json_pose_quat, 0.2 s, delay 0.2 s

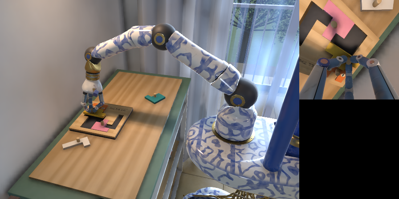R 678 -24 63, 9 23 -97, 99 9 11, 10, tips 0 -14 145, 10 6 144, -11 6 144. Base. Camera 162 789 729, 23 -80 -56, -96 -27 -2
{"arm": {"position": [0.678, -0.024, 0.063], "rotation": [0.044, -0.665, -0.736, -0.116], "gripper": 0.010, "thumb": [0.000, -0.014, 0.145], "index": [0.010, 0.006, 0.144], "middle": [-0.011, 0.006, 0.144]}, "base": [0.000, 0.000, 0.000]}

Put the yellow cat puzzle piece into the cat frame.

{"arm": {"position": [0.678, -0.025, 0.055], "rotation": [0.041, -0.665, -0.737, -0.113], "gripper": 0.000, "thumb": [0.000, -0.007, 0.141], "index": [0.006, 0.002, 0.142], "middle": [-0.005, 0.000, 0.140]}}
